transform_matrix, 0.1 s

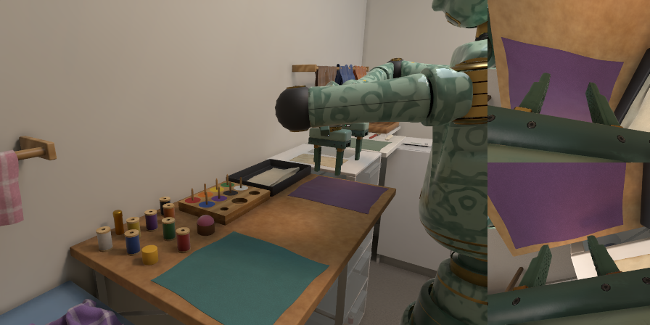R 406 -122 963, 0 -1 -100, 100 -1 0, 53. L 398 75 963, 1 0 -100, 100 -2 1, 53. Base. Camera 48 960 1238, 58 -77 -26, -80 -60 -1
right matrix: 0.006 1.000 -0.001 0.406 1.000 -0.006 -0.007 -0.122 -0.007 -0.001 -1.000 0.963; gripper: 0.053
left matrix: 0.018 1.000 0.012 0.398 1.000 -0.018 -0.004 0.075 -0.004 0.012 -1.000 0.963; gripper: 0.053
base: 0.000 0.000 0.000

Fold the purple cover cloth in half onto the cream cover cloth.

right matrix: 0.006 1.000 -0.001 0.405 1.000 -0.006 -0.007 -0.122 -0.007 -0.001 -1.000 0.959
left matrix: 0.018 1.000 0.007 0.398 1.000 -0.018 -0.004 0.075 -0.004 0.007 -1.000 0.959
